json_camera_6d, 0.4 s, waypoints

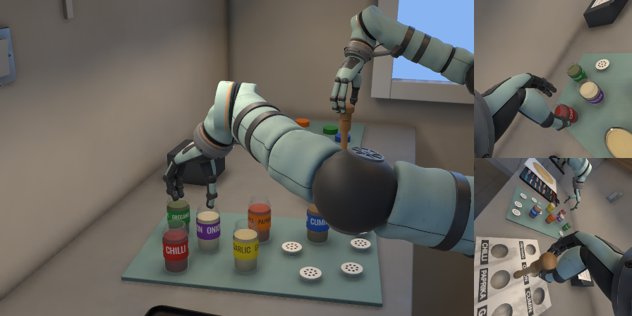R 254 -118 1289, 1 94 34, -70 25 -67, 33, tips 12 16 105, 20 61 105, 6 61 105. L -75 68 955, 1 94 35, 84 18 -51, 55, tips 12 -5 104, 20 -73 106, 5 -73 105. Base. Camera 530, -1 -94 -35
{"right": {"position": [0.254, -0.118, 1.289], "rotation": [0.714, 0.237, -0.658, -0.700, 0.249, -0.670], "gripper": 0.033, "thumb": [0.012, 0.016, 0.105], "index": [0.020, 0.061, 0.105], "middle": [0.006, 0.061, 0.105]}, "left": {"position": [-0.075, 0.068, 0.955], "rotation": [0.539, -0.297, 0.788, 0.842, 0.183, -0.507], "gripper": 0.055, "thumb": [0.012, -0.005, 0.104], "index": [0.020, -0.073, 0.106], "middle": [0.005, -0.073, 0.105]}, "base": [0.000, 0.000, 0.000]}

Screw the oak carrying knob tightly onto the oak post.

{"right": {"position": [0.256, -0.118, 1.289], "rotation": [-0.068, 0.349, -0.935, -0.998, -0.012, 0.068], "gripper": 0.016, "thumb": [0.014, 0.032, 0.101], "index": [0.019, 0.055, 0.104], "middle": [0.005, 0.054, 0.103]}, "left": {"position": [-0.074, 0.067, 0.954], "rotation": [0.538, -0.294, 0.790, 0.843, 0.179, -0.508], "gripper": 0.055, "thumb": [0.013, -0.005, 0.105], "index": [0.020, -0.073, 0.105], "middle": [0.005, -0.074, 0.105]}, "base": [0.000, 0.001, 0.000]}
